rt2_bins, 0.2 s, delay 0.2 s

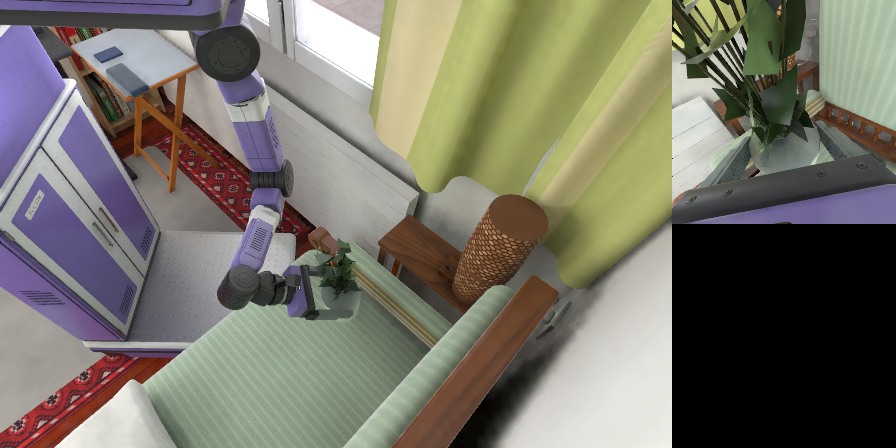R 561 -302 760, 85 19 -49, 22 -98 0, 98. Camera 531 -723 1655, 1 57 -82, 100 0 2

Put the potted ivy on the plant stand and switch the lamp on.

0 155 148 145 127 127 143 51
